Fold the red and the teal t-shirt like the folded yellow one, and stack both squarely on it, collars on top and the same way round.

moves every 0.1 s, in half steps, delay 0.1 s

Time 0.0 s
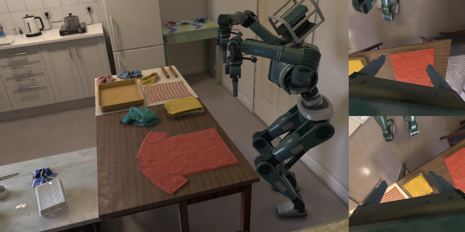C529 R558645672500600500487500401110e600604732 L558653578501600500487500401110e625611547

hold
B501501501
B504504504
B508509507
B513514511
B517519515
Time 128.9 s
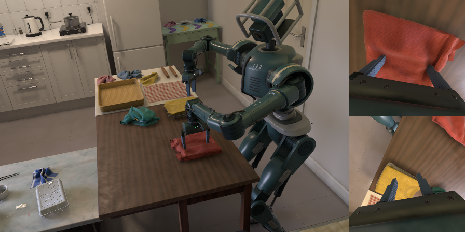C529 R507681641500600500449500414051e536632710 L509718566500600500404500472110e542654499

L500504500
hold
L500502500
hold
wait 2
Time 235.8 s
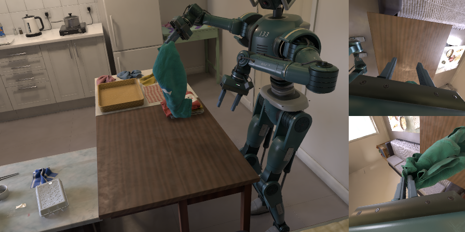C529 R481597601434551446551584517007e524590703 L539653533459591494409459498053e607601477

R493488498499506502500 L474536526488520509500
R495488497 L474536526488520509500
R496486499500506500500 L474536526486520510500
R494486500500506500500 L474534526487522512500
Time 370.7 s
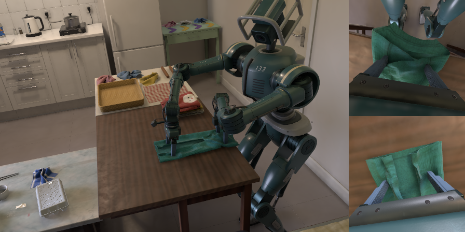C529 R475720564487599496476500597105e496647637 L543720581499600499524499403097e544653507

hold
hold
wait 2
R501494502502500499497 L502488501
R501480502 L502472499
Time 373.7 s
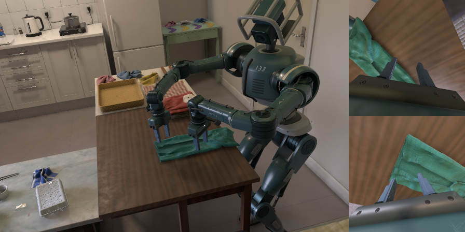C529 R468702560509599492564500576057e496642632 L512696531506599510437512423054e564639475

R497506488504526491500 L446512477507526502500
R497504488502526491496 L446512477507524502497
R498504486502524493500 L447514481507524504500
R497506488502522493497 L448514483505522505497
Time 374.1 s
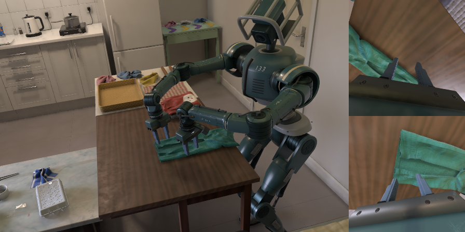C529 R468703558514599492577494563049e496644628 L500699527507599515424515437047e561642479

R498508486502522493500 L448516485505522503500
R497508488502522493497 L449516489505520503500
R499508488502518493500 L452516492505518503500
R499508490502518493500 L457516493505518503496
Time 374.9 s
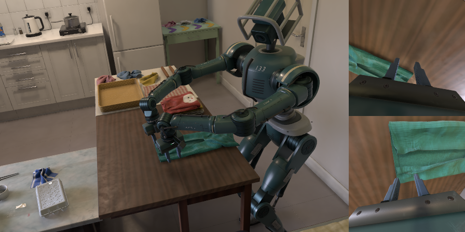C529 R467706553521597490590485540039e498646620 L481705524508597521410516460040e549646494

L483508498
R499502498500502500500 L494502500500502500497
L498500501500500500497
L500500500
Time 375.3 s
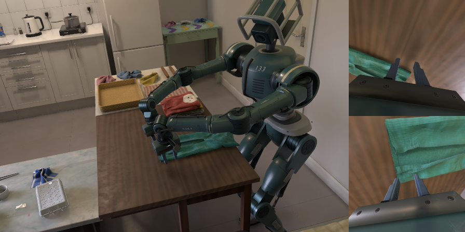C529 R467707552521597489591484537039e499647619 L479707524508597522409516463037e548647497

hold
hold
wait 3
B500498495
B500494481
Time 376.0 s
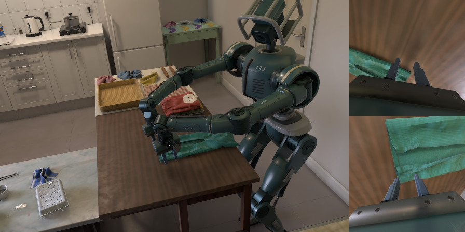C529 R467707553521597489591484537039e499647620 L479707524508597522409516463037e547647497

B501490464
B501487455
B501488458
B500492472
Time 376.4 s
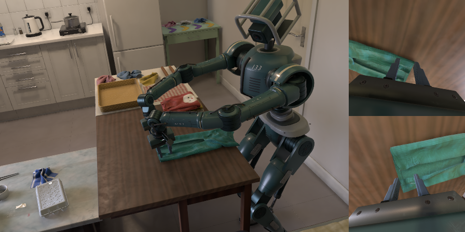C529 R461707571520597487595484527039e501647636 L470707541511597521405516473037e535647509

hold
hold
hold
hold
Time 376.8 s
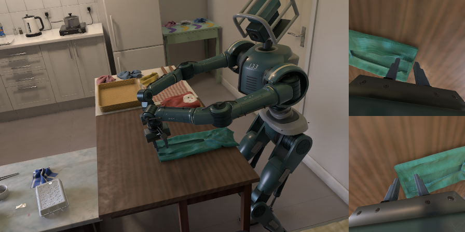C529 R461707577519597486596484524039e501647639 L468707547511597520404516476037e533647511

hold
hold
hold
R496506501 L498506501
R494512500502500499500 L494512502498500499500
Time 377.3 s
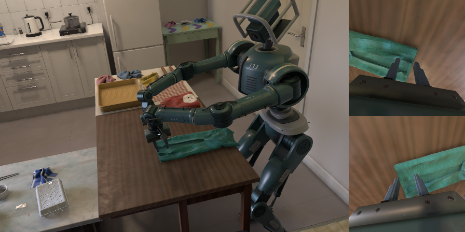C529 R460707577519597486596484524039e501647638 L468707547511597520404516476037e533647511

R492518500504500499500 L492520500
R492520500506498498500 L492522500497502497500
R492524500 L494526500
R496526499504500501500 L496526501498500499500
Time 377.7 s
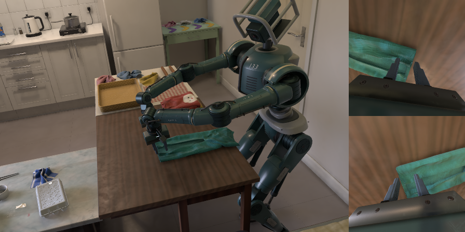C529 R459711577521597489595483525039e503648633 L467711547513597519404517476037e531649517

R496526501 L498528501
R498524501 L497524503
R498522501 L498520501
R498516501 L498516501
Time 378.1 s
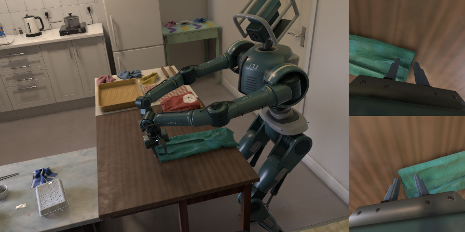C529 R458716577520598491595483524039e504651630 L466716547513597518405517476037e531651520

R498508501 L500510500
R500504500
hold
hold
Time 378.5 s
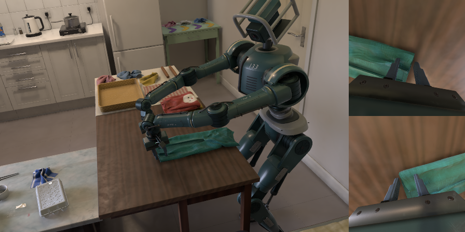C529 R458718577520598491595483524039e504651629 L466718547513597518405517476037e531652521

hold
R500502500 L500502500
R500504500 L500506500
R500506500 L500508500
R500506500 L500508500
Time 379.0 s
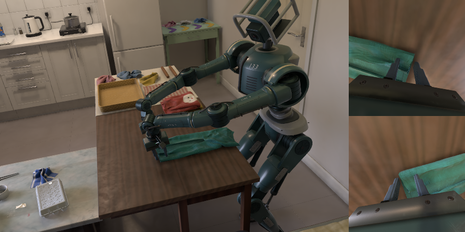C529 R458719577520598491596483524039e504652629 L466719547513597518405517476037e531652521

R500506500 L500506500
R500506500 L500506500
R500506500 L500508500
R500508500
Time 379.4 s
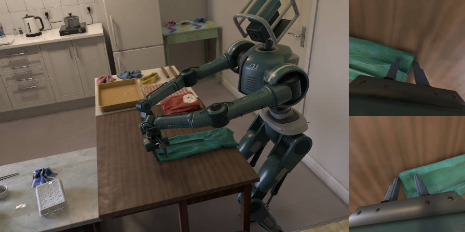C529 R458719578520598491596483524039e504652629 L466720547513598518405517476037e531653521

L500508500
hold
R500506500
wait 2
R502506499499500498494 L502508499499500498494
R504506501 L504508501
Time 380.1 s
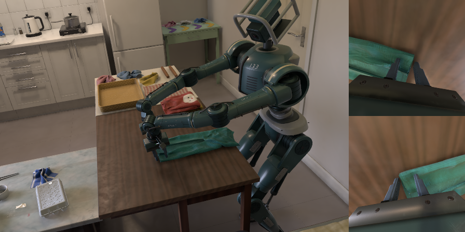C529 R458720577519598491596483524035e504652629 L466720547512598517404516475031e531653521

R509506502499500498490 L509506502501502498493
R511506503 L511506503
R511504503499500498490 L511506503501500498490
R511506503501500498490 L512506505501500498490
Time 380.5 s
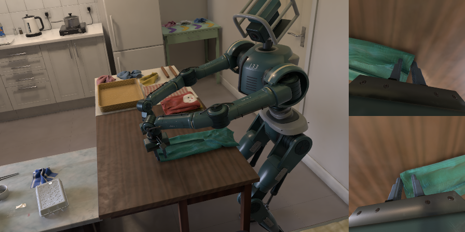C529 R459720578519598490596483524017e504653632 L467720547513598518404517476017e532653519

R511504501501500498494 L511506503501500498494
R509504504 L511506503
R507504504500500500494 L511506501499500498495
R507506502 L509508502
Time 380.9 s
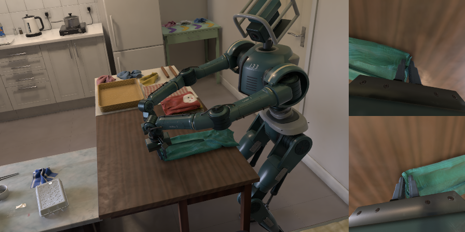C529 R461720578520598491596483524005e503653634 L469720548513598518404517476005e533653517

R505506503 L506508500
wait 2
R501506502
hold
R501508502 L504510499
hold
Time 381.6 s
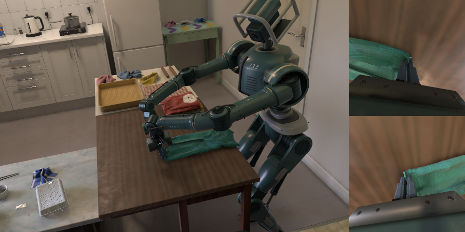C529 R462720578520598491596483524005e503653635 L470720548513598518404517476005e533654516

R501506502 L502508499
hold
hold
R501508502
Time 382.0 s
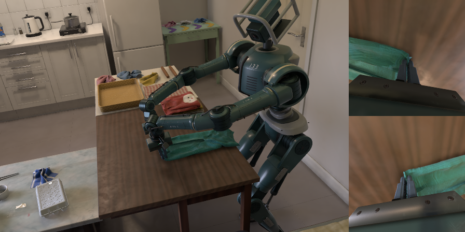C529 R462720578520598490596483524005e503653635 L470720548513598518404517476005e533654516

hold
R501506502
hold
hold
hold
R501508502
hold
hold
R501506502
hold
hold
hold
R501508502
hold
hold
R501506502
hold
hold
hold
R501508502
hold
hold
hold
R501506502
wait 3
R500508500
hold
hold
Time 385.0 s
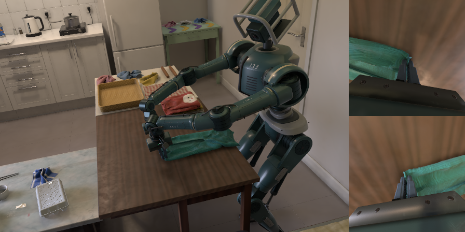C529 R462720578520598491596483524005e503653635 L470720548513598518404517476005e533654516

R501506502
hold
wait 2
R500508500
hold
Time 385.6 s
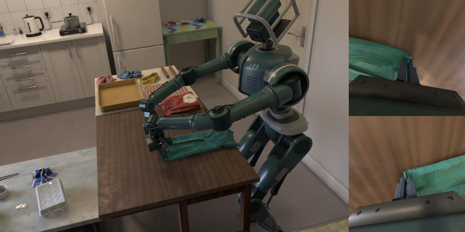C529 R462720578520598491596483524005e503653636 L470720548513598518404517476005e533653516

hold
hold
R501506502
hold
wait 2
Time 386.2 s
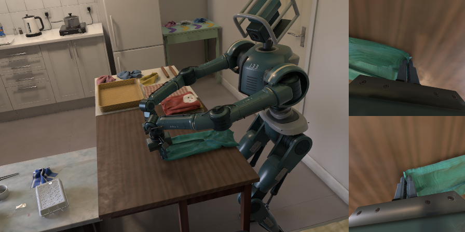C529 R462720578520598491596483524005e503653636 L470720548513598518404517476005e533654516

hold
R501498502 L504500499500498500500
R503488503500500500500 L506490500501498502500
R505474503498500501500 L506476500
R505464503497500503500 L506466500501500504500
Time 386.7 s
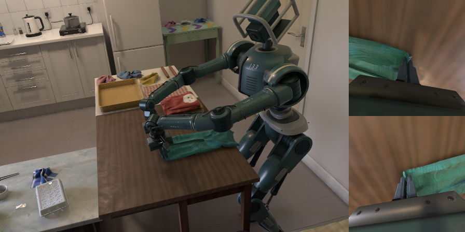C529 R463718579520598490596483524005e502652638 L471718548512598518404517476005e534653513

R505462503 L507462502
R507464502 L506464500501500502500
R506470500498500501500 L505468503501498502500
R504476501 L504476501
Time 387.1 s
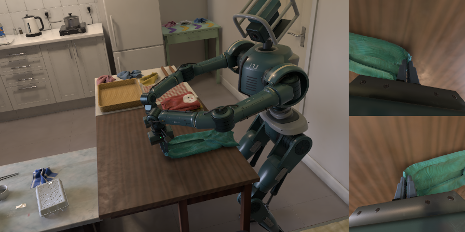C529 R464710579518598489596485524005e501649643 L472710548510598518404515475005e535650508

R502486501 L502486501501500502500
hold
hold
hold
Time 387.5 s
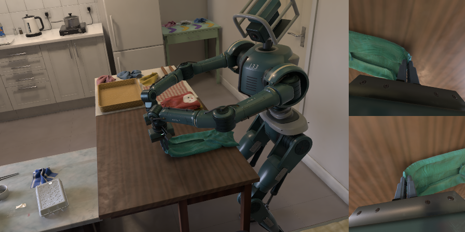C529 R464708579518598488596485524005e501649644 L472708549509598519404514475005e535649507

R504492501499500504500 L504492501499500502500
R509484502498500509500 L509482502498500507500
R513474503497500513500 L513472503497500511500
R518470503496500516500 L518470503498500515500
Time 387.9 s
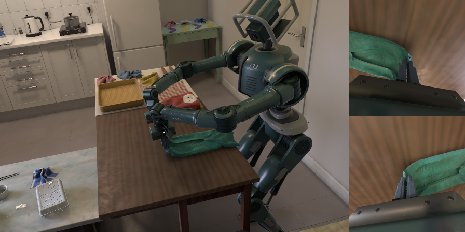C529 R466705579513598487597491524005e501647649 L474705549505598517404509475005e537648503

R520466505495500518500e498476546 L522466504497500518500e519480457
R522466506495500520500 L524464506495502518500e522474459
R527466507496500522500 L527464507495502520500
R529468507496500522500 L527466507495500520500
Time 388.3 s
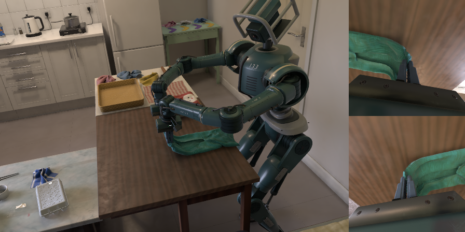C529 R471698581498599484597506524005e501643659 L479698550491599514403494476004e542643494

R529470507493500521500 L527470507495500520500
R527474507495500518500 L527474507495500520500
R522480506496500516500 L525480508497500518500
R520484505497500513500 L520484505497500513500
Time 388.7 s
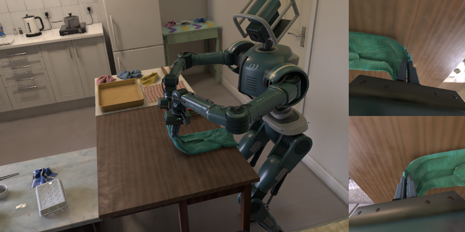C529 R476692582484597480595521524005e502640666 L485692552476597510405479476004e546641488

R511492503498500507500 L511492501498500507500
R504496501499500502500
R500500500
hold
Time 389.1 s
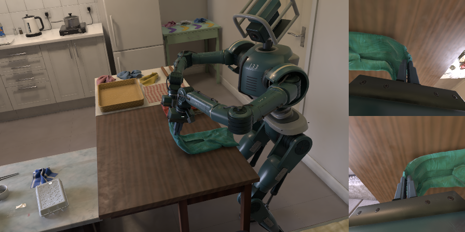C529 R478691582480596479594525524005e502640668 L486691552473596509406476476004e547640487

hold
B498500500
B490500500
B477500501
B463500502
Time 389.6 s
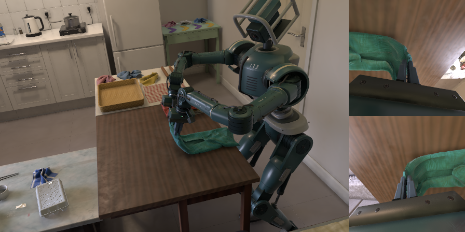C529 R480691583481596479594524524005e506640669 L488691552474596510406477476004e551640488

B452500502
L502498501 B444500502
B438500502
B437500502
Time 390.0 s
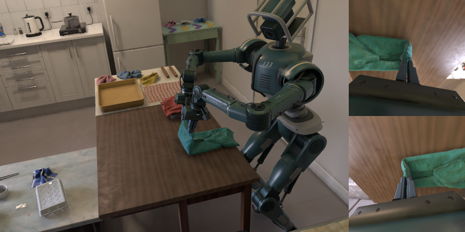C529 R501691587481596479594524524005e528640673 L509691557474596509406476475004e574640493

B438500502
B442499502
B449499502
B460500502
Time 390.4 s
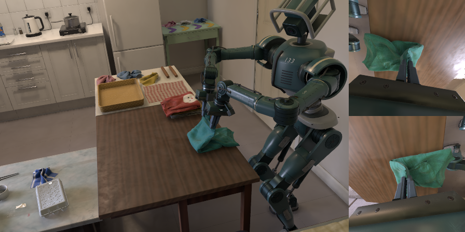C529 R526691593481596478594525525005e551640679 L535691563473596509406476475004e599640500

B473500501
B486500501
hold
hold
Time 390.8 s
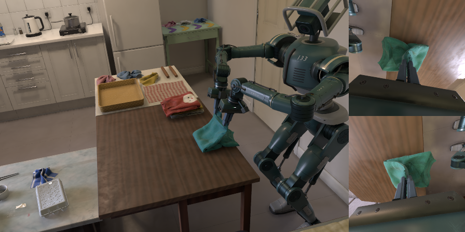C529 R536691595481596478594525525005e559640681 L545691565473596509406476475004e607640501

hold
hold
hold
hold
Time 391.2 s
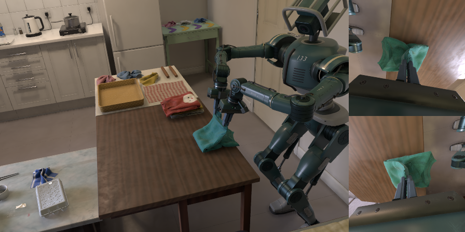C529 R536691595481596478594525525005e558640681 L545691565473596509406476475004e606640501

hold
R503506503499500504500 L503506503499500504500
R508512506498500509500 L508512506498500509500
R510516508497502513500 L510516508495502514500
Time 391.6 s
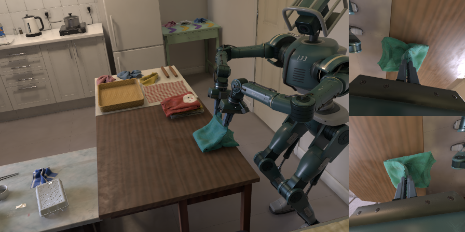C529 R537692596478595478593527525005e559640682 L545692566470595508407473475004e607641501

R513518509496502516500 L510518508496502516500
R515524510497502518500 L512522507495502518500
R515526510495502518500 L515526508495502518500
R515528508495500520500 L515530508495502520500
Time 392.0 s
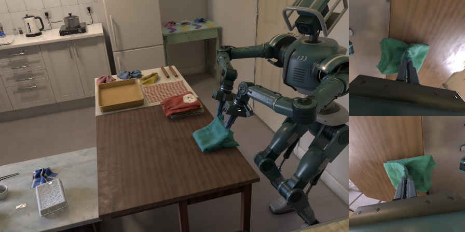C529 R540697598466591475589540523005e560643686 L548697567459591505411461477004e609644499

R514530506496500522500 L514532506494500522500
R516532504494500522500 L516530504494500522500
R515532502494500522500 L516532504494500522500
R513530503494500522500 L513532503496500522500
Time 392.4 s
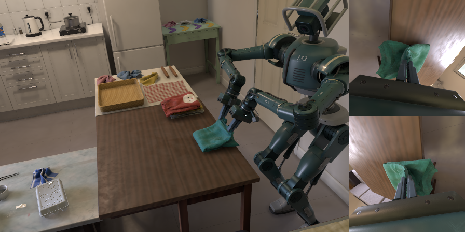C529 R543703599452583472581554521005e562649688 L551703568444583502419446480004e611649498

R509530504495500520500 L511530503496500522500
R507528502495502518500 L509528502495500518500
R506526500496502516500 L505526503496500516500
R504522501497500513500 L502522501497500513500
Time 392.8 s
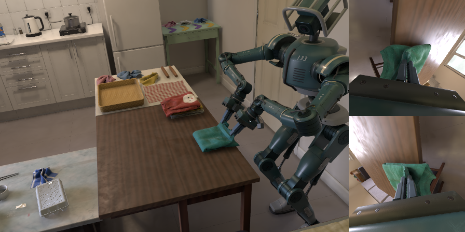C529 R545709599441574469573566518005e563655688 L553709569433574499427434481004e612656499

R502516501499500511500 L504516501496500509500
R502510501 L502508499497500505500
R502504499499500502500 L500504500
hold
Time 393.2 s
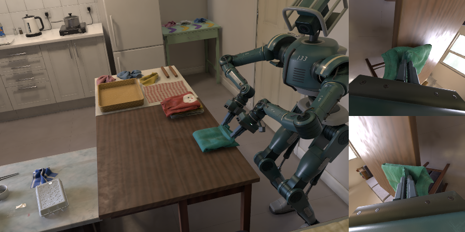C529 R545712599437571468570569517005e564658688 L553712569430571498430431482004e613658499

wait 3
R498498501
hold
hold
R498500501
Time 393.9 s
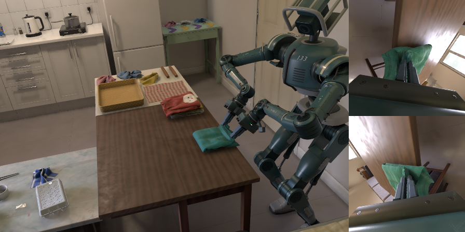C529 R545712599437571468570570517005e564657688 L553712569430571498430431482004e613658499

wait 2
R504502499499500502500 L502502499499502504500
R506506500498500507500 L506504500498502509500
R511508501498498509500 L509508502499500511500e502508501
R509508502498498509500 L507506502498500509500
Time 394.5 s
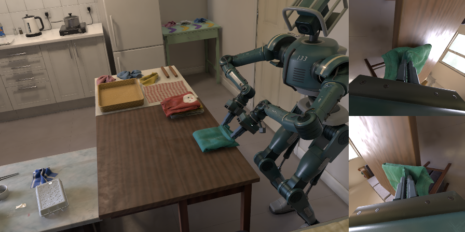C529 R546712599435569468567572517005e564659688 L554712569427568498433428483004e614660499

hold
L502500499499500502500
hold
hold
